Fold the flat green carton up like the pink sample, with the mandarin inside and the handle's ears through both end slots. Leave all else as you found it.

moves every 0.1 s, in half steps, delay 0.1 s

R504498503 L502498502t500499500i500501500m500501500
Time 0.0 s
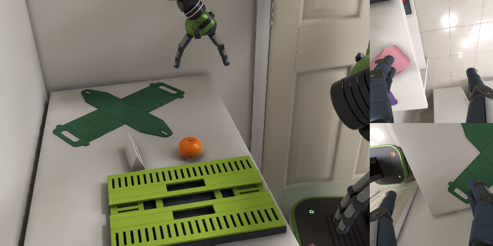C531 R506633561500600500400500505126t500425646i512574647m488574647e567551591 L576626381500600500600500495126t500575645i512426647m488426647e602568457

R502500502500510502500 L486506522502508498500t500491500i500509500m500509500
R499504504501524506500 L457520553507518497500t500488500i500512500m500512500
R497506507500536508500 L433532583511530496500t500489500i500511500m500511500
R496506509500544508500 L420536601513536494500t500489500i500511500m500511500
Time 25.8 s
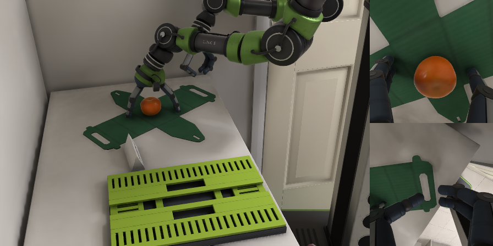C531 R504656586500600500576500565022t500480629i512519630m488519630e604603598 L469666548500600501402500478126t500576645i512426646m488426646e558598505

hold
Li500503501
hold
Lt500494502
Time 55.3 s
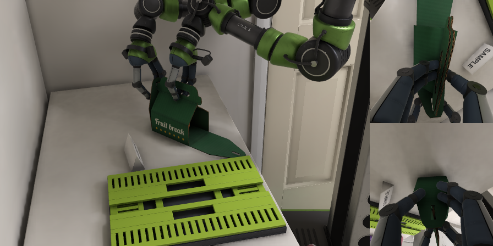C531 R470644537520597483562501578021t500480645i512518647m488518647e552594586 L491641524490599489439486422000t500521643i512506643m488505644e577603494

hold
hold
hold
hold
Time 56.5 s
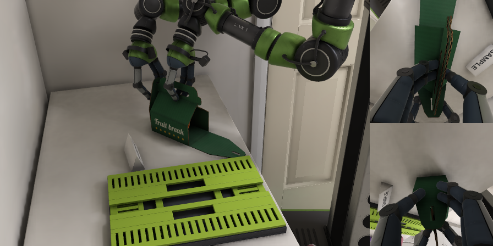C531 R471645537520597484563499578020t500480645i512518647m488517646e553594586 L491641524494600495438493422000t500521643i512505644m488505644e576603494

R512496492
hold
R500498500500500500500 L502498500500500500500
R500500500
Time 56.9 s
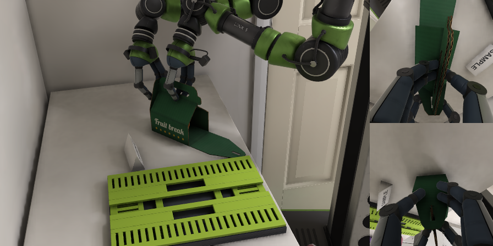C531 R472644536520597484563500578020t500480645i512518647m488517646e554595586 L491640524494600495438493422000t500521643i512505644m488505644e576603494

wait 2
L502500500
hold
R500498502i500501500m500501500 Lt500487496i500511494m500510494
R495494507498500500500 L502496500t500497499i500503499m500503499
R488486512 L502490498502500500500t500501500i500499500m500499500
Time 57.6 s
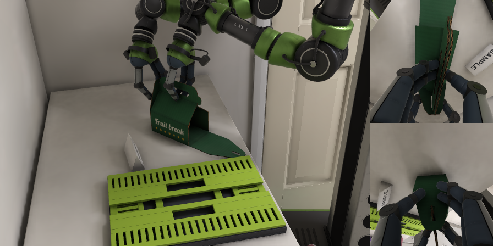C531 R471645536520597484563500578021t500480645i512518647m488518646e553595586 L491640524494600495438493422000t500520643i512505644m488505644e576603494

R485472513 L501478494508502502500t500502500i500498500m500498500
R487452514502502502500 L500462490517502505500t500503500i500497499m500497499
R492426509503502505500 L499440482529504510500t500505500i500493500m500493500
R504410499507500507500 L507428473532504512500t500512501i500478501m500478501
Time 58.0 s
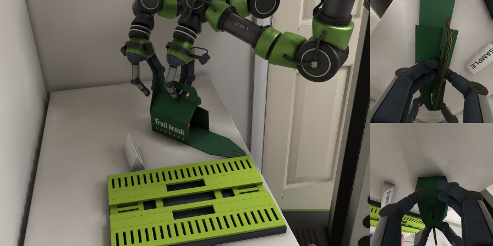C531 R469641538520597483563500578021t500480645i512519647m488519646e552594586 L491638523494600499438495422004t500523643i512503644m488502645e577603494

R529406477510500512500 L532428459524502513500t500510502i500476502m500476502
R555420456515500515500 L559442446512500512500t500505502i500480502m500480502
R579448440517500518500 L589468431504496511500t500499501m500489501
R591474430519500518500 L606490423t500496500
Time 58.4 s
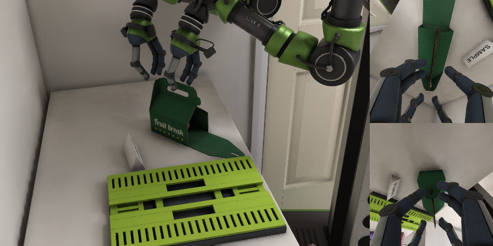C531 R471627536514598488563500577021t500480645i512519647m488519646e554594584 L494627518487598513437502422036t500533645i512481646m488480646e584604489

R596492427521500516500 L618504417501494506500t500494500i500497500
R589498431520500514500 L608506423501494504500t500495500m500499500
R562500453 L575506447t500496500i500499500
R533500476507500505500 L540502473
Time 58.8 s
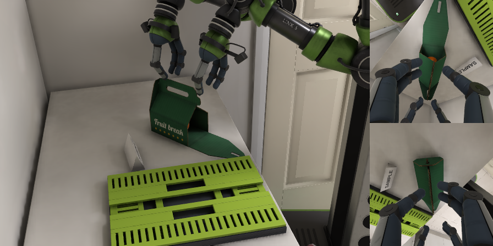C531 R486624525505600499563497577021t500480645i512519647m488519646e563598581 L511626505483598513439500421035t500528645i512475646m488476647e606601479

hold
hold
hold
hold
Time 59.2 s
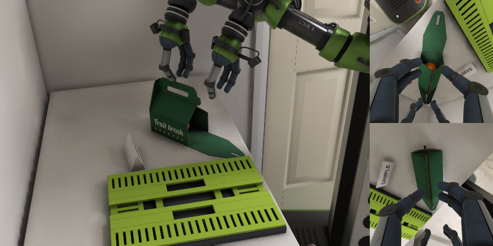C531 R489625522503600503564496577021t500480645i512519647m488519646e566598580 L515627502482597514440500420034t500526645i512475646m488475647e612599477

hold
hold
R504496501 L506500503
hold
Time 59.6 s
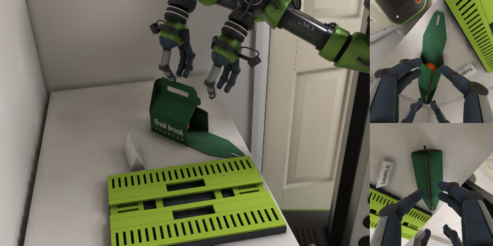C531 R489624522503600503563496577021t500480645i512519647m488519646e566598580 L516627502482597513440500420034t500526645i512475646m488475647e612599477

hold
hold
hold
R502522498t500505500i500495500m500495500 L536520482504494503500t500496500i500504500m500505500
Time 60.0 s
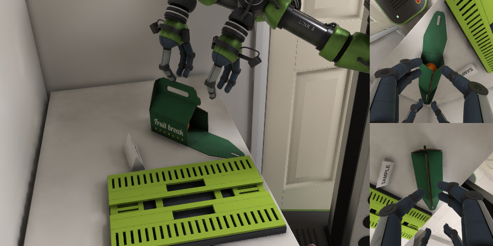C531 R489624522503600503563496577021t500480645i512519647m488519646e566598580 L516627502482598513440500420034t500526645i512475646m488475647e612599477

R501544494 L568542466505488507500
R503548494t500505500i500495500 L595562459505482507500t500496500i500504500m500505500
R503536494500500502500t500505500i500494500m500495500 L602566467503480505500t500496500i500504500m500504500
Rt500505500i500494500m500495500 L591560481502482502500t500495499i500503499m500504499
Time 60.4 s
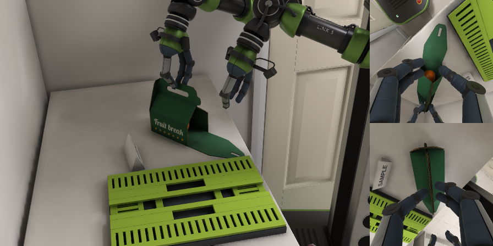C531 R490630521503600503563496577011t500486645i512513647m488514647e567599581 L528635497478597514446500416024t500521645i512479646m488481647e628592470

Rt500505500i500494500m500495500 L575552490500484500500t500498500i500502500m500501500
R500504502t500505500i500494500m500495500 L560544497500486500500t500494498i500505499m500505499
Rt500505500i500499500m500495500 L551538502500486500500t500500501i500501501m500500501
R502498502t500499500m500498500 L548534503500488500500t500495499i500503499m500505499
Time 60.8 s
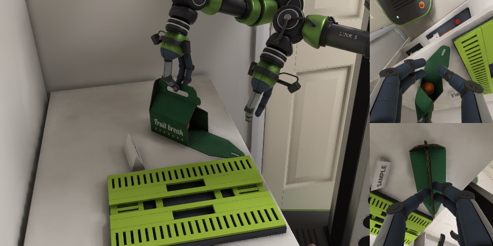C531 R490632520502600502563497577002t500491646i512509648m488509647e567599581 L537642495477596513453500412017t500517644i512483646m488484646e633587462

R502490502t500507496i500492496m500494497 L544530504500490500500t500503501i500499500m500498500
R495460503500498500500t500515492i500485493m500488494 L530520502500492500500i500499500m500498500
R485430503500496500500t500521488i500482491m500484492 L508512500t500503501i500498501
R455422503500486500500t500520489i500483492 L469506500
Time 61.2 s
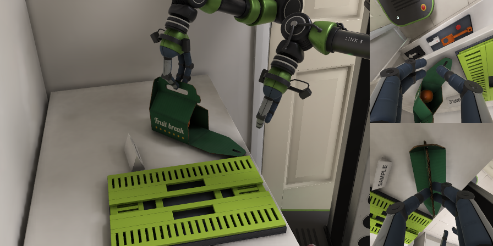C531 R489629520502600502563497578000t500492645i512508646m488508646e567599581 L543646495476596512458500409018t500519645i512483646m488483646e631584452

R426434504500476500500 L435506502
R406458504500470500500t500518490 L412514501
R399478505500470500500 L404526500
R412490503500474500500 L412546501
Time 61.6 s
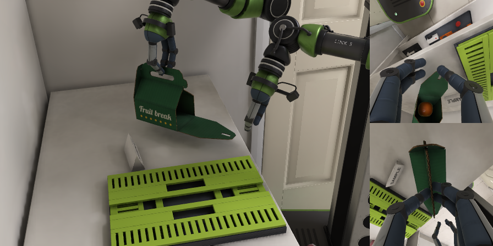C531 R478619521502600503553496585000t500492644i512507646m488508646e557594576 L534648495476596511459501409020t500519646i512482647m488482646e630588462

R428496503498478502500 L424562502
R453496501498484502500 L437568508
R471496501 L442562515
R487496502500494500500 L439542523
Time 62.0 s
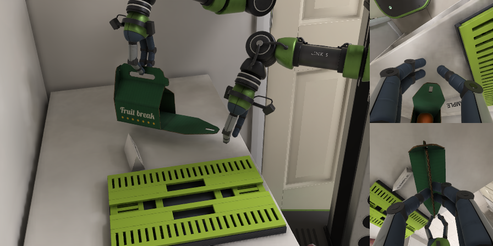C531 R466619521502600503543497590000t500492644i512507646m488508646e546588574 L521658496477597511459501409020t500519646i512482647m488482646e623595473

R495500503 L436522528
R500518502 L444506528
R502540502 L457496522
R502556500 L473486515
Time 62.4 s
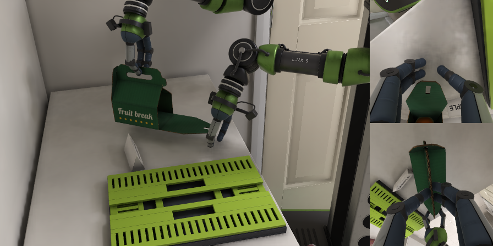C531 R465620521502600503541497591000t500492644i512507646m488508646e545587574 L511662500476597511459501409020t500519646i512482647m488482646e613599477

R504562501500500502500 L482474511
R504554501 L484456511
R504542501 L479440512
R504524503 L470432517
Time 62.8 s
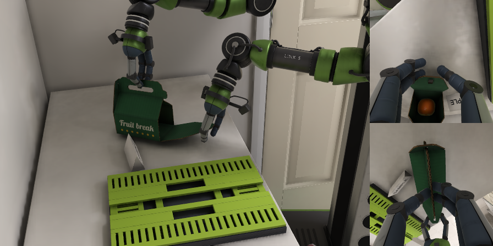C531 R465630521501600503541497591000t500492644i512507646m488508646e547589575 L508658501476596511459500409020t500519646i512482647m488482646e609600479

L462432519
R502504502 L453440524
L444452526
L437470531
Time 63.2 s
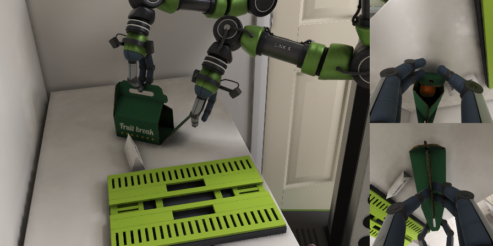C531 R465632521501600503541497591000t500493644i512508646m488508646e547589575 L501648504476596511459500409020t500519646i512482647m488482646e603602481

L433486532
L435492532
L441494529
L453492524
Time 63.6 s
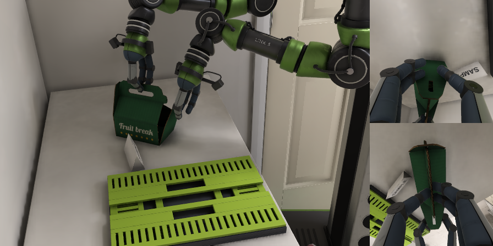C531 R465632521501600503541497591000t500493644i512508646m488508646e547589575 L491645509476597511459501409020t500519646i512482647m488482646e591603486

L464494518
L479494512
L491496506
Lm500500501
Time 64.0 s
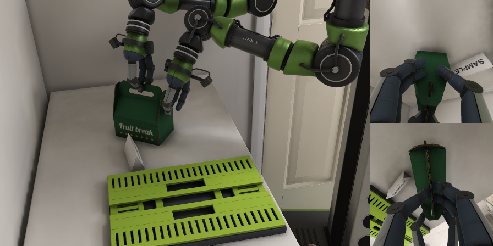C531 R465632521501600503541497591000t500493644i512508646m488508646e547589575 L485644512476597511459501409020t500519646i512482647m488482646e584604489

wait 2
R504498501t500509496i500491496m500492496 L511496496t500508500i500492500m500491500
R504494501t500501500i500499500m500499500 L522494492t500517500i500483500m500480499
R502486502498500498500t500499500i500501500m500501500 L533486486t500517500i500483500m500476499
R497474504496500497500t500498500i500503500m500503500 L542474484m500487499
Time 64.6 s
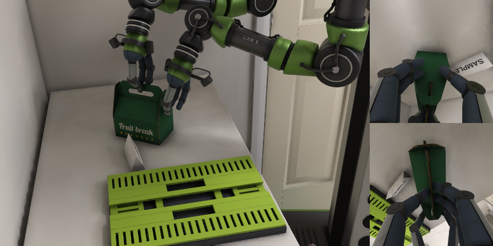C531 R465632521501600503541497591000t500491645i512508647m488508646e547589575 L486644511476596511459501409034t500526646i512475647m488475647e585604488

R489446506493500495500t500497499i500504499m500504499 L549450479i500495500m500497500
R478424510490500490500t500492500i500509500m500508500 L553428478
R459418523489500486500t500483500i500517500m500516500 L556414476
R437426531487500481500t500476501i500523500m500522501 L556410476
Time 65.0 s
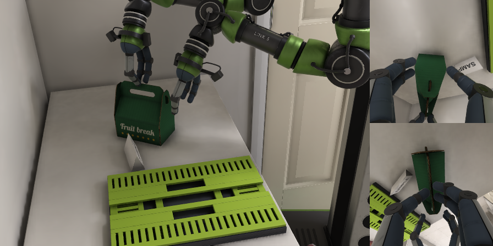C531 R463625521504600500541498591008t500487644i512512646m488513646e544588575 L492637508476596511459500409056t500537646i512464647m488463647e591603486

R417440541488500479500i500519500m500519500 L555410478m500501500
R406452545488500477500 L551416479
R428468537t500495500 L538440485
R459480523
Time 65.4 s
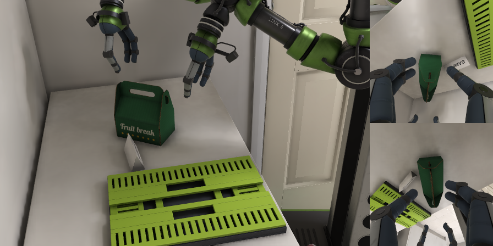C531 R452615527515599493541500591052t500465645i512534647m488534647e530577576 L501623504476596511459501409056t500537646i512464647m488464647e595603484

R488492510498500498500
hold
hold
hold
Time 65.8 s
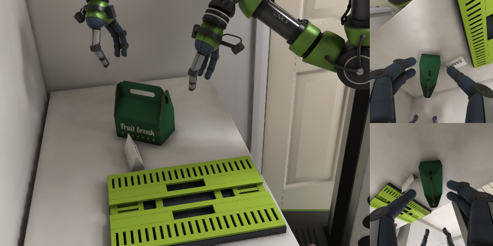C531 R446613529519598491541500591056t500463645i512536647m488536646e525572576 L503619503476596511459501409056t500537646i512464647m488464647e596603484

hold
hold
R500500502 L500498502
L500498502
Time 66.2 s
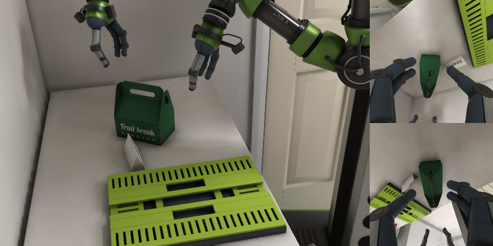C531 R446613529519598491541500591056t500463645i512536647m488536646e525572576 L503619503476596511459501409056t500537646i512464647m488464647e596603484

hold
hold
hold
hold
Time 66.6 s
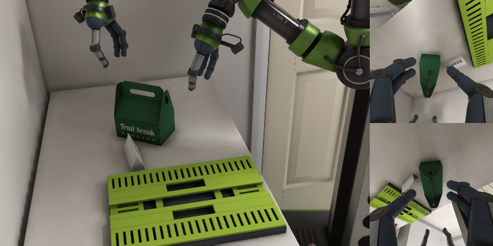C531 R446613529519598491541500591056t500463645i512536647m488536646e524572576 L503619503476596511459501409056t500537646i512464647m488464647e596603484

hold
hold
hold
hold
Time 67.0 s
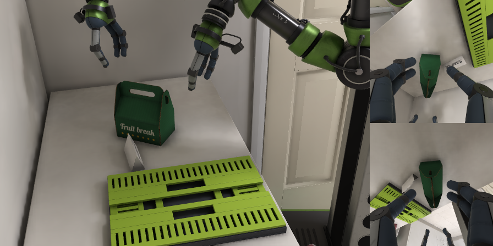C531 R446613529519598491541500591056t500463645i512536647m488536646e524572576 L503619503476596511459501409056t500537646i512464647m488464647e596603484

done
